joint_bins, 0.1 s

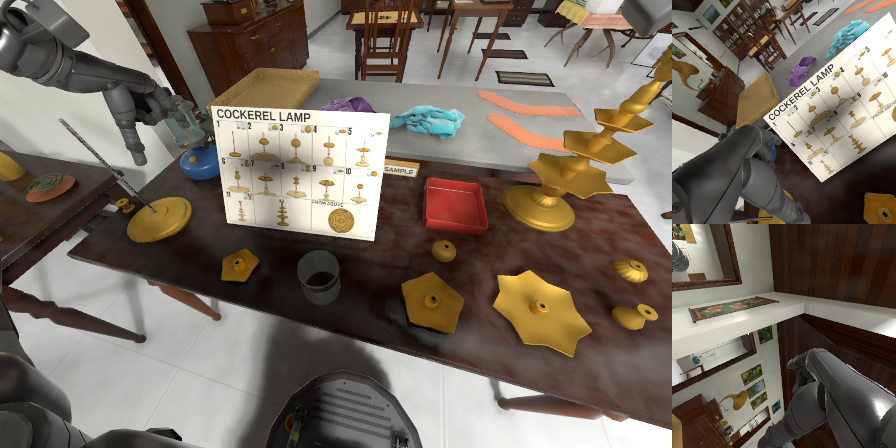R joints 122 48 -76 106 49 -13 31, 551 -36 538, 79 55 -27, -8 53 84, 72, tips 15 -12 123, 15 106 124, 6 44 74, -10 40 66, -22 39 60. L joints 81 70 -25 109 77 -104 27, 462 398 293, 0 0 -100, -100 0 0, 72, tips 15 12 123, 15 -106 124, 6 -44 74, -10 -40 66, -21 -39 60. Torso joints 164. Base. Camera 170 19 496, 60 16 -78, 21 -98 -4

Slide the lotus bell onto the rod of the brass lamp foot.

130 132 128 126 151 108 130 190 128 128 128 128 128 128 128 128 128 128 128 128 128 128 128 128 128 128 128 128 128 128 190 128 128 128 128 128 128 128 128 128 128 128 128 128 128 128 128 128 128 128
